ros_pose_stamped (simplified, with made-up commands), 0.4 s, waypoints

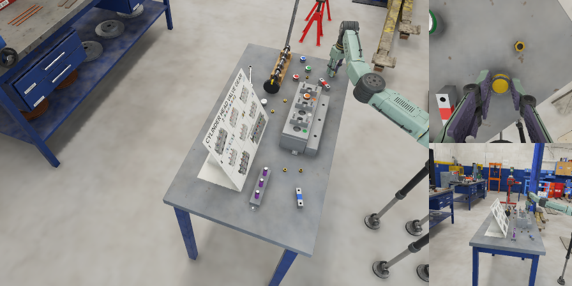R 549 -583 36, 0 0 -100, -86 -51 0, 29. Base. Camera 976 756 1107, 10 -59 -80, -99 -13 -3
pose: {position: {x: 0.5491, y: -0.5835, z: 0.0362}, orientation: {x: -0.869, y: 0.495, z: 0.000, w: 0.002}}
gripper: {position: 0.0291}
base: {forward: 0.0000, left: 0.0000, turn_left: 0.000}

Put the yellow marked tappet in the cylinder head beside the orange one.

pose: {position: {x: 0.5518, y: -0.5794, z: 0.0739}, orientation: {x: -0.865, y: 0.501, z: 0.000, w: 0.002}}
gripper: {position: 0.0194}
